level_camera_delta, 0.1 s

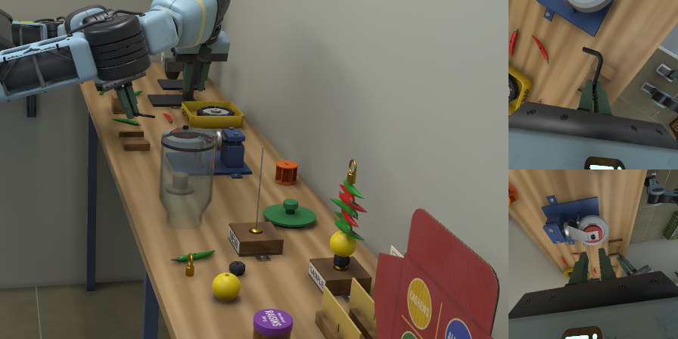R -96 446 1767, -12 93 34, -94 1 -35, 20. L -243 562 1917, 35 93 -1, -79 29 -55, 5. Base. Camera 643, 3 33 94, 100 -8 0

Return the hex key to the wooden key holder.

R500500500 L512482479476480509495 B500500500
